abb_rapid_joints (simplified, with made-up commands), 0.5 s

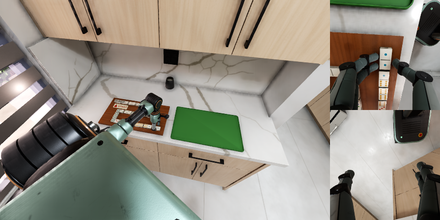R joints -34 7 140 0 -106 -83, 228 -271 119, 0 -10 -100, 5 99 -10, 126, tips 0 -75 146, 12 74 147, -12 74 147. L joints 5 27 87 27 -92 27, 444 407 47, 0 0 -100, -88 -47 0, 28, tips 0 24 146, 12 -21 147, -12 -22 147. Torso joints 945. Base. Head 40 50. Camera 111 51 783, 49 42 -76, 64 -77 0
T_ROB_R: MoveAbsJ [-34.1,6.6,140.3,-0.3,-106.3,-83.3], v10, fine, tool0;
T_ROB_R: g_MoveTo 126.1;
T_ROB_R: Set_thumb [0.0,-74.9,145.6];
T_ROB_R: Set_index [11.5,73.7,146.7];
T_ROB_R: Set_middle [-11.5,73.7,146.7];
T_ROB_L: MoveAbsJ [5.3,27.4,86.9,27.4,-92.4,26.9], v10, fine, tool0;
T_ROB_L: g_MoveTo 28.3;
T_ROB_L: Set_thumb [0.0,24.0,145.7];
T_ROB_L: Set_index [11.5,-21.4,147.0];
T_ROB_L: Set_middle [-11.5,-21.5,146.8];
Set_torso [945.0];
Set_base [0.0,0.0,0.0];
Set_head [40.1,49.7];

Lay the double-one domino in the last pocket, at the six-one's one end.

T_ROB_R: Set_index [11.5,73.6,146.8];
T_ROB_R: Set_middle [-11.5,73.6,146.8];
T_ROB_L: MoveAbsJ [3.1,34.7,101.8,35.8,-102.6,35.2], v200, fine, tool0;
T_ROB_L: g_MoveTo 99.0;
T_ROB_L: Set_thumb [0.0,59.5,145.5];
T_ROB_L: Set_index [11.5,-58.2,146.8];
T_ROB_L: Set_middle [-11.5,-57.7,147.0];
Set_base [0.0,0.1,0.0];
Set_head [39.9,49.8];
